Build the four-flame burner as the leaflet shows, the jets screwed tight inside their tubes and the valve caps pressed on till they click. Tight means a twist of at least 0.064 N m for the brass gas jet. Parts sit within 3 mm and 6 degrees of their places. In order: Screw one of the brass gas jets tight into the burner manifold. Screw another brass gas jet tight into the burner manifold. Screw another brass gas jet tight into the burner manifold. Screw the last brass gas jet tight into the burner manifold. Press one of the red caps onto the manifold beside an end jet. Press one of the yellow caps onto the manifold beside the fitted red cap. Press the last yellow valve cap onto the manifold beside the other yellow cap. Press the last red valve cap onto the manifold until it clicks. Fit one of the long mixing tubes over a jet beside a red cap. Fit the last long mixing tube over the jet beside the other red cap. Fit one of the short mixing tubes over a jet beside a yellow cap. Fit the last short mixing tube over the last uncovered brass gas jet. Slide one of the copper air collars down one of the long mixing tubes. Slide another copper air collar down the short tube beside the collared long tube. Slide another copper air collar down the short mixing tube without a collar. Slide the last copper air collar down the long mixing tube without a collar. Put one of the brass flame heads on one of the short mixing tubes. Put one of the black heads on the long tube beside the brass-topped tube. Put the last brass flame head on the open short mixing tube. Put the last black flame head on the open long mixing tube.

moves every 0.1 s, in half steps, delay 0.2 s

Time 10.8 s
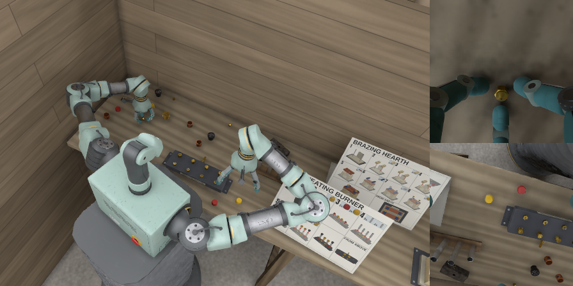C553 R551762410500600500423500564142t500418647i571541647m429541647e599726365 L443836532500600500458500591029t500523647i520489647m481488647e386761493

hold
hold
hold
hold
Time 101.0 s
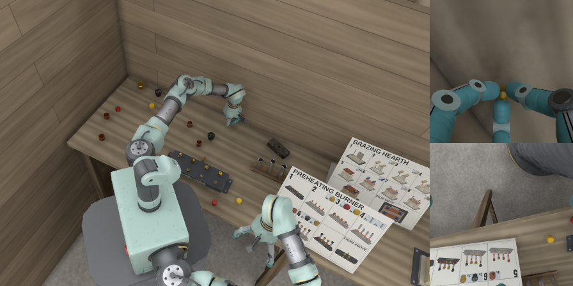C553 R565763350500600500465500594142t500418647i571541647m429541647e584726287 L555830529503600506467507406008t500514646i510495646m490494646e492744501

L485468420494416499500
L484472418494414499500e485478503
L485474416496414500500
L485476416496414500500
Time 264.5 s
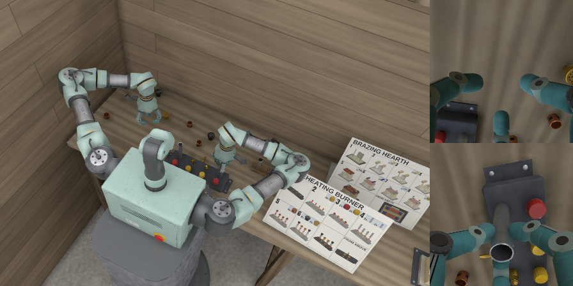C553 R541810451500600500409500458018t500484647i515509646m485508647e602753416 L454805506500600500474500597044t500530646i526485646m474485647e388733485

Rt500496500i503502500m497502500
Rt500496500i503502500m496503500
R499496496t500497500
Rt500498500
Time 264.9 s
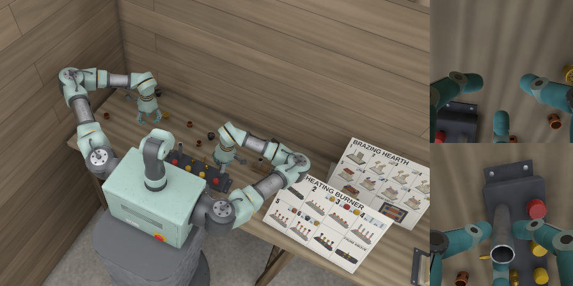C553 R541810451500600500409500458025t500479647i518510647m482510647e602753416 L454805506500600500474500597044t500530646i526485646m474485647e388733485

hold
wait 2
R501480498
R501462498t500496500i503502500m497502500
R504442499
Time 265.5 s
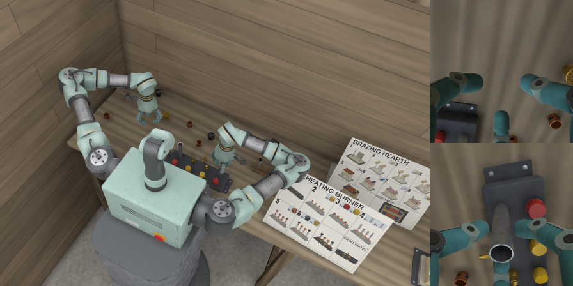C553 R541810450500600500409500458030t500477647i520511647m480512647e602753416 L454805506500600500474500597044t500530646i526485646m474485647e388733485

R508436500
R531446508
R559466519
R591490528
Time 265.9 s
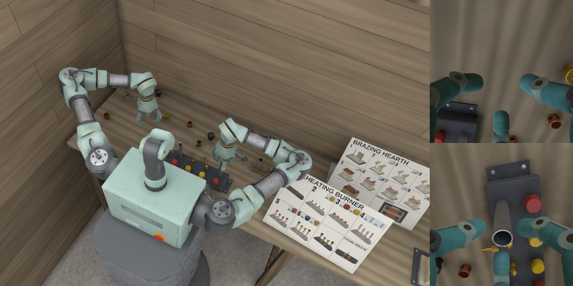C553 R541804451500600500410500457036t500473647i522513647m477513647e602748416 L454805506500600500474500597044t500530646i526485646m474485647e388733485

R610506536
R618516537
R619524539500500500500
R618530537
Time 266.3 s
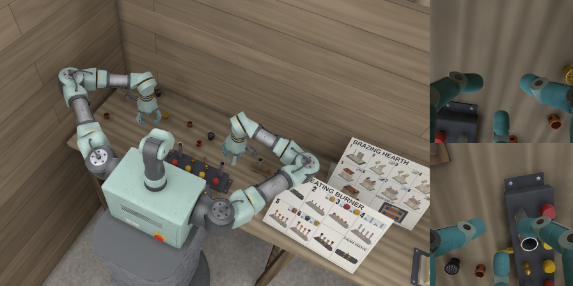C553 R553799455500600500409500458038t500473647i523513647m477513647e607744409 L454805506500600500474500597044t500530646i526485646m474485647e388733485

R615536538
R607542534
R596546531
R572546521
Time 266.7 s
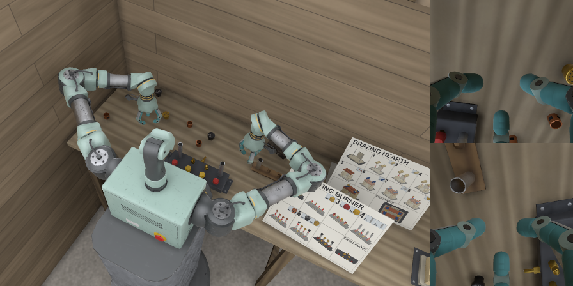C553 R573804462499600500409499457038t500473647i523513647m477513647e611745402 L455805506500600500474500597044t500530646i526485646m474485647e388733485

R547540514
R522526504
hold
hold
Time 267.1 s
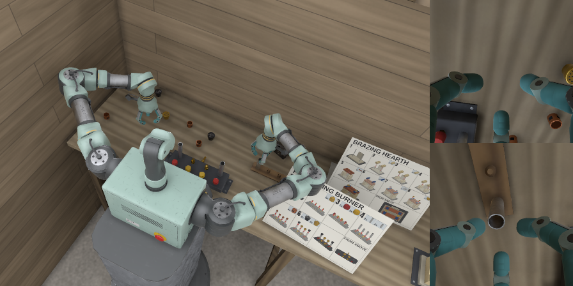C553 R587812467499600499410499457038t500473647i523513647m477513647e612748400 L455805506500600500474500597044t500530646i526485646m474485647e388733485

hold
hold
hold
hold
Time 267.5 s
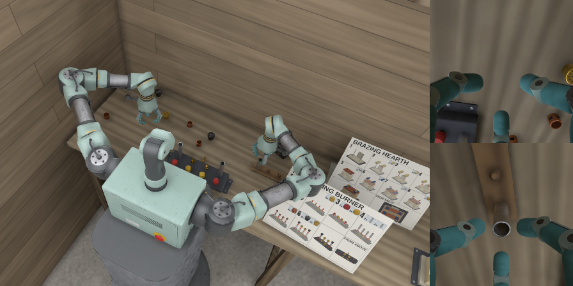C553 R588814467500600500409500457038t500473647i523513647m477513647e612749400 L455805506500600500474500597044t500530646i526485646m474485647e388733485

R498496499
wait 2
R498510499t500502499i498499499m503498499
R498522499t500506498i493496497m508496497
R498538499t500502499i498499499m503499499
R498546499t500505499i494497498m506497498
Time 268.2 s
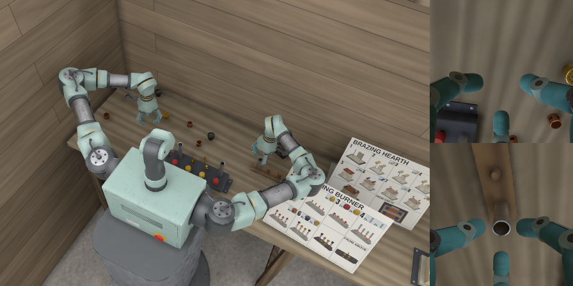C553 R588814467500600500409500457035t500474646i522513646m478513646e612749401 L455805506500600500474500597044t500530646i526485646m474485647e388733485

R498544499t500499501i501501501m499500501
R499536496t500503499i496498499m504497499
R499520498t500498501i504502502m496502502
hold
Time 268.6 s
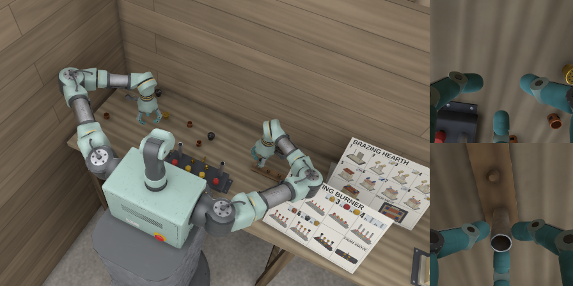C553 R587822467500600500409500458026t500478646i518511645m482510645e611754401 L455805506500600500474500597044t500530646i526485646m474485647e388733485

hold
R499498498t500503501i498498501m503498501
Rt500504500
Rt500505500i496498500m505497500
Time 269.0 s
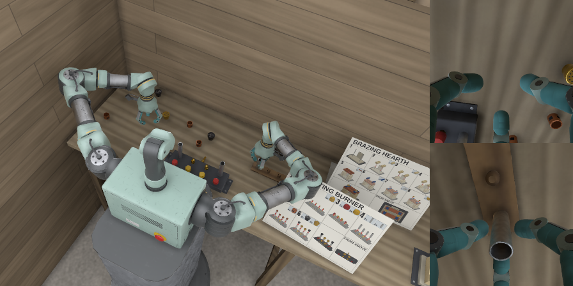C553 R587824467500600500409500458032t500476646i521512646m480512647e611755401 L455805506500600500474500597044t500530646i526485646m474485647e388733485

Rt500505500i495497500m506497500
Rt500505500i495497499m505497499
Rt500501500i495497500m506497500
Rt500503498i496498498m505497497
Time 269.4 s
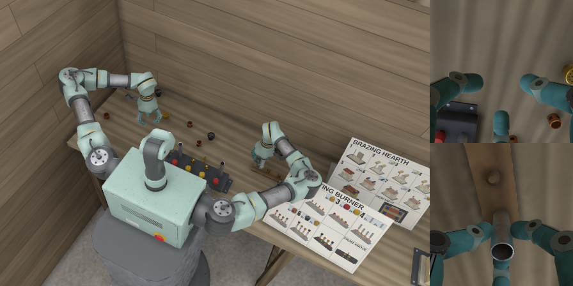C553 R587824467500600500409500458020t500482647i516509647m485509647e611755401 L455805506500600500474500597044t500530646i526485646m474485647e388733485

Rt500507496i491495495m510494494
Rt500512495i486493492m514492491
Rt500511495
hold
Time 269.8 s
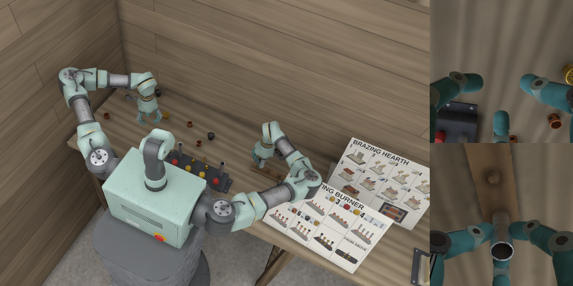C553 R587824467500600500409500458018t500483646i515508647m486508647e611755401 L455805506500600500474500597044t500530646i526485646m474485647e388733485

Ri486493492
hold
hold
R499478498
R499458498
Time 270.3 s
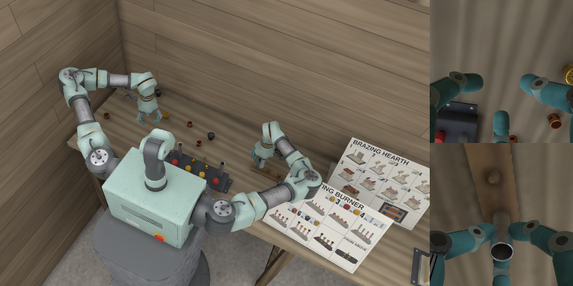C553 R587824467500600500409500458017t500483646i515508646m487508647e611755401 L455805506500600500474500597044t500530646i526485646m474485647e388733485

R499430498
R495416497500498500500
R472420497500492500500
R445436497500484500500
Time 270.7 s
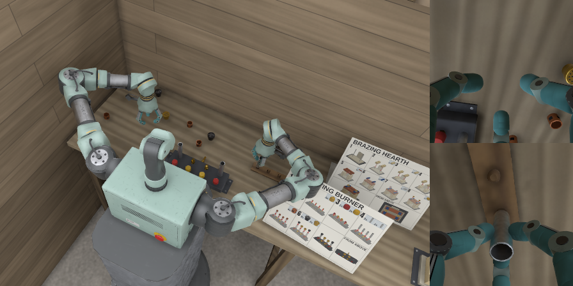C553 R587819467500600500409500458017t500483646i515508646m487508647e611752401 L455805506500600500474500597044t500530646i526485646m474485647e388733485

R409454494500476500500
R384464495500470500500
R368472496500468500500i487492493m513492492
R362476495500466500500
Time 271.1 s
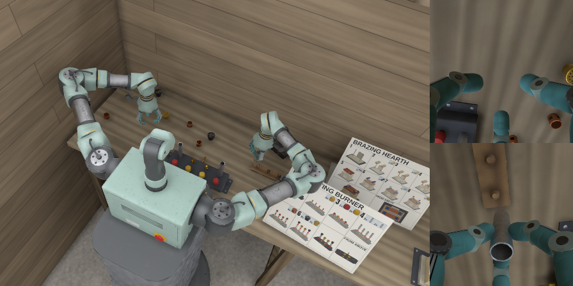C553 R580808467500600500413500451017t500483646i515508646m487508647e611746403 L455805506500600500474500597044t500530646i526485646m474485647e388733485

R361482493498466501500
R361484493498464501500
R361488493498466501500
R361490493501466502500
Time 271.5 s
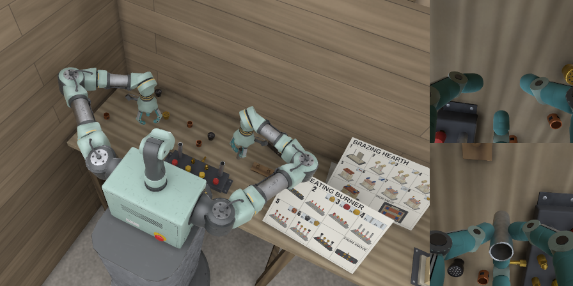C553 R558804467500600500424500435017t500483646i515508646m487508646e604744413 L454805506500600500474500597044t500530646i526485646m474485647e388733485

R361494493501466502500
R361496493501466502500
R367502492500466500500
R376510493500468500500
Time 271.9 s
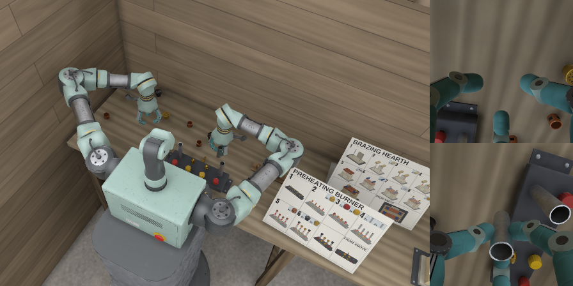C553 R534802466500600500438500421017t500483646i515508646m487508646e593743427 L454805506500600500474500597044t500530646i526485646m474485647e388733485

R405518493501474502500
R434522496501482502500
R467516495501490502500
R486508496
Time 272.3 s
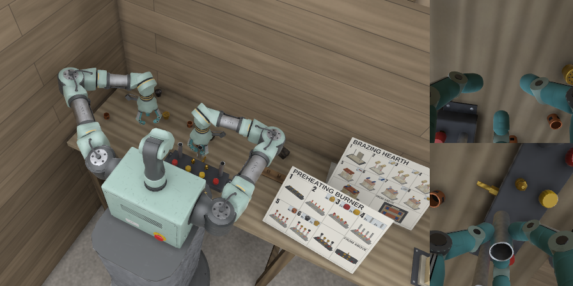C553 R513804466500600499454500411017t500483646i515508646m487508646e578744438 L454805506500600500474500597044t500530646i526485646m474485647e388733485

hold
hold
hold
Rt500511495i487493493m512491493
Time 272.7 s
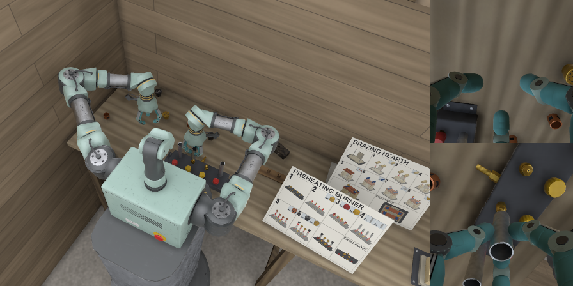C553 R509806465500600499458499409017t500483646i515508646m487508646e574746440 L454805506500600500474500597044t500530646i526485646m474485647e388733485

R501502498
R501506498502500499500
R501510498
R501512496
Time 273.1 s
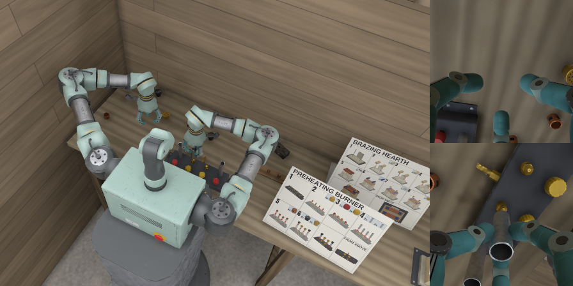C553 R509807465500600500458499409017t500483646i515508646m487507646e574746440 L454805506500600500474500597044t500530646i526485646m474485647e388733485

R501512496
R501512496
R501510498
R501512498
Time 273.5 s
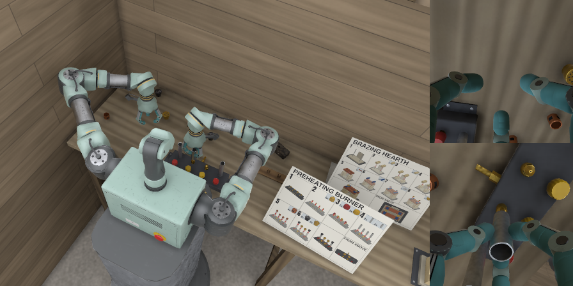C553 R509809465500600500458500409017t500483646i515508646m487507646e574747440 L454805506500600500474500597044t500530646i526485646m474485647e388733485

R501512498
R501512496
R501510498
R501510498
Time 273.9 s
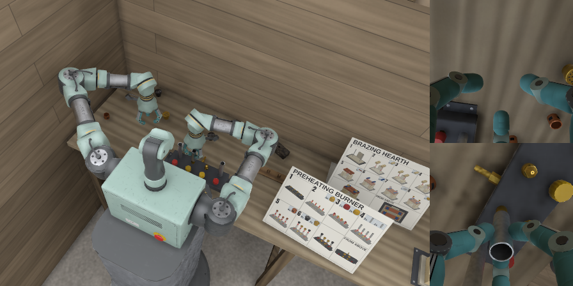C553 R509811465500600500458500409017t500483646i515508646m487507646e574749440 L454805506500600500474500597044t500530646i526485646m474485647e388733485

R501510498
R501512496
R501512496
R501512498
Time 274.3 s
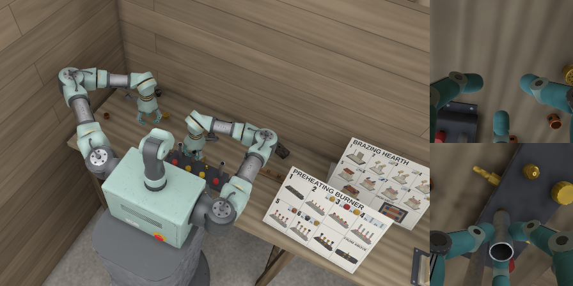C553 R509814465500600500458500409017t500483646i515508646m487507646e574750440 L454805506500600500474500597044t500530646i526485646m474485647e388733485

R501510498
R501510498
R501508496
R501508498
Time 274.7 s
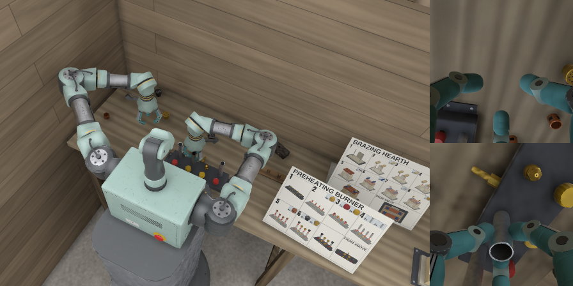C553 R509816465500600500458500409017t500483646i515508646m487507646e574752440 L454805506500600500474500597044t500530646i526485646m474485647e388733485

hold
hold
hold
Rt500506498i494496497m507496497
R501498498t500501500i499500500m501500500
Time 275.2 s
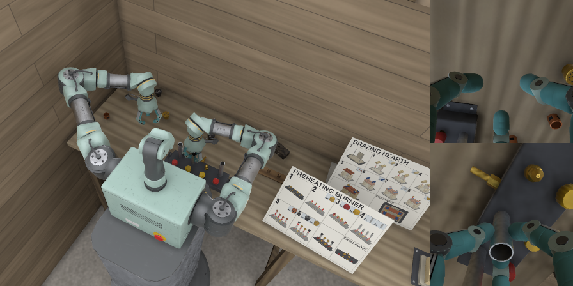C553 R509817465500600500458500409017t500483646i515508646m486507646e574753440 L454805506500600500474500597044t500530646i526485646m474485647e388733485

Rt500498500i501501500m499501500
Rt500497500i502501500m498501500
Rt500496499i503501499m497501499
Rt500496500i504502500m495503500
hold
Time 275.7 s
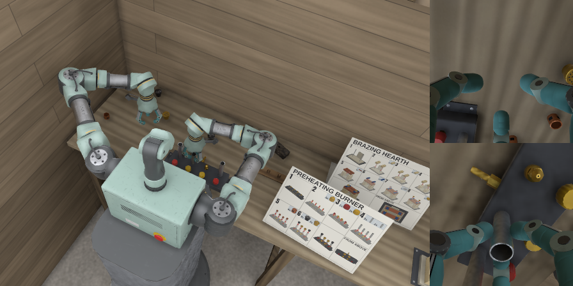C553 R509817465500600500458500409020t500482647i516509647m485509647e574753440 L454805506500600500474500597044t500530646i526485646m474485647e388733485

Rm497502500
hold
hold
hold
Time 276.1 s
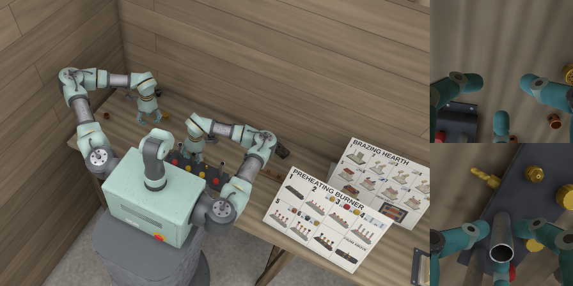C553 R509817465500600500458500409030t500477646i520511646m480511647e574753440 L454805506500600500474500597044t500530646i526485646m474485647e388733485

hold
hold
R501498496
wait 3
E498500
E481500
E452500
E419500
E398500
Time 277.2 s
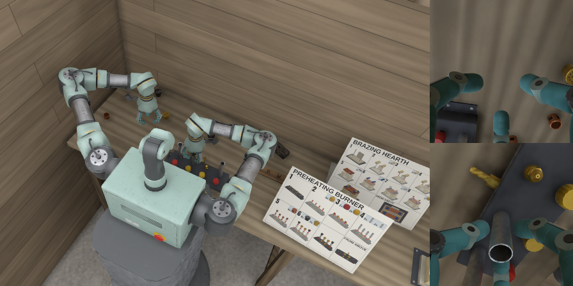C553 R509817465500600500458500409030t500477646i520511646m480512647e574753440 L454805506500600500474500597044t500530646i526485646m474485647e388733485

E397500
E419500
hold
hold
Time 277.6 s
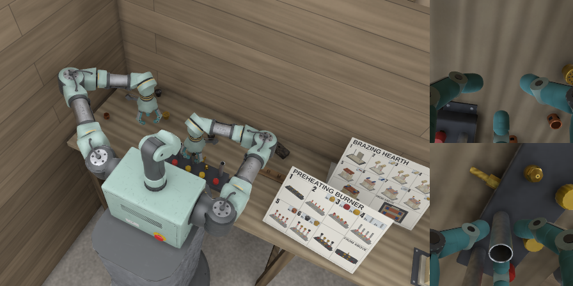C553 R509817465500600500458500409030t500477646i520511646m480512647e574753440 L454805506500600500474500597044t500530646i526485646m474485647e388733485

hold
hold
hold
hold
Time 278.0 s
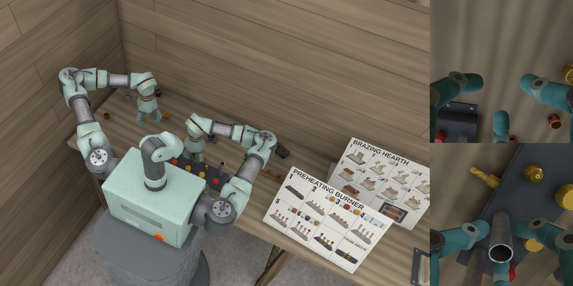C553 R509817465500600500458500409030t500477646i520511646m480512647e574753440 L454805506500600500474500597044t500530646i526485646m474485647e388733485

hold
R501478496
R503456497t500496500i503502500m497502500
R508432497
R518422495500502500500
R551426490
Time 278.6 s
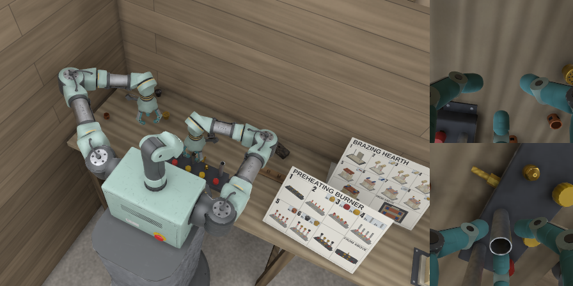C553 R509814465500600500458500409034t500475647i521512646m478512647e574752440 L454805506500600500474500597044t500530646i526485646m474485647e388733485

R585436487500504500500
R617452482500506500500
R631464478500506500500
R640474478500506500500
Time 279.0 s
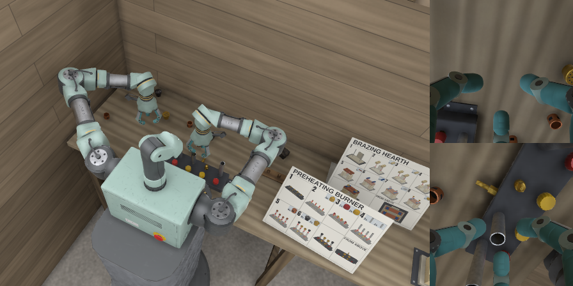C553 R518802464500600500457500410037t500473647i523513646m477513647e580743436 L454805506500600500474500597044t500530646i526485646m474485647e388733485

R640480478500506500500
R640486478
R640490478500506500500
R641494480
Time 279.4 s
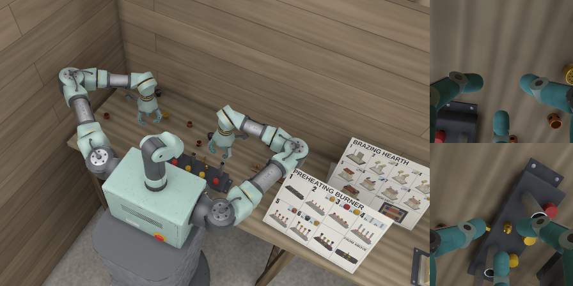C553 R541798461500600501453500412037t500473647i523513646m477513647e597739422 L455805506500600500474500597044t500530646i526485646m474485647e388733485

R642496478499506499500
R642502478499506499500
R642502478500506497500
R641506480501506499500
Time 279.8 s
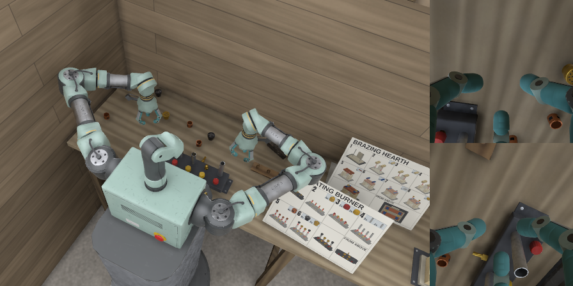C553 R565797458499600500451500413037t500473647i523513646m477513647e609737405 L454805506500600500474500597044t500530646i526485646m474485647e388733485

R640508478501506499500
R640514478500506500500
R638518480500506500500
R638524480500506500500
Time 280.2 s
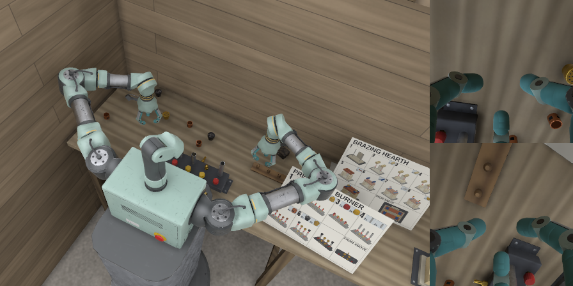C553 R588799455500600500448500415037t500473647i523513646m477513647e616737391 L455805506500600500474500597044t500530646i526485646m474485647e388733485

R634532478500506497500
R627542480500506497500
R611550482500506497500
R582554487
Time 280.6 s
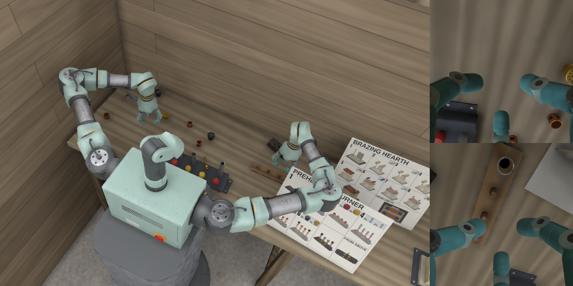C553 R609803452499600500445500416037t500473647i523513646m477513647e619739382 L455805506500600500474500597044t500530646i526485646m474485647e388733485

R549550492
R521532495501502499500
hold
hold
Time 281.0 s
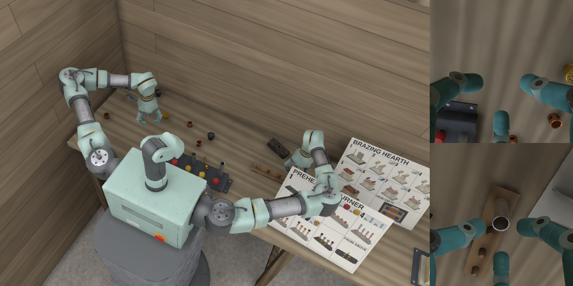C553 R625813450500600500443500418037t500473647i523513646m477513647e619743380 L455805506500600500474500597044t500530646i526485646m474485647e388733485

hold
hold
hold
R497498500
hold
